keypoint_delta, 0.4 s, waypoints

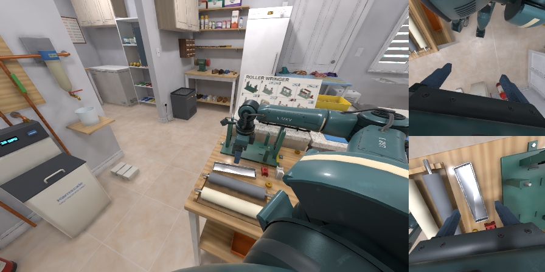R 148 401 447, -3 100 5, 33 -4 94, 79. L -241 91 15, 0 100 0, -78 0 -62, 110. Base. Head -39 34. Camera 509, 0 57 82, 100 0 0

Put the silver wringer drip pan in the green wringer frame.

R500559497517496484497504490 L500500500
